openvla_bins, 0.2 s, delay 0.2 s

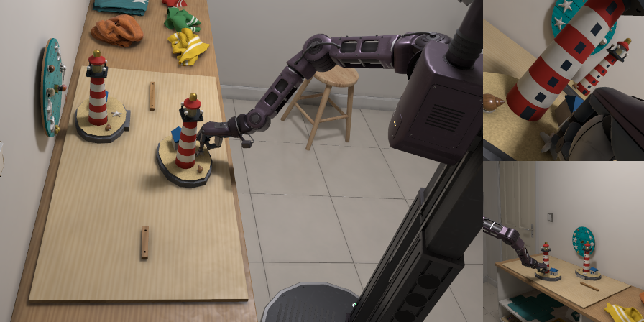R -124 -37 1535, -51 67 53, -86 -44 -27, 0, tips 18 37 68, 15 38 104, 5 37 63, -9 34 56, -19 32 50. Base. Camera 1032, 17 -75 -64

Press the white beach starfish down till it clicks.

129 121 122 128 128 128 0 128 128 128 128 129 128 128 128 128 128 128 128 128 128 128 128 128 128
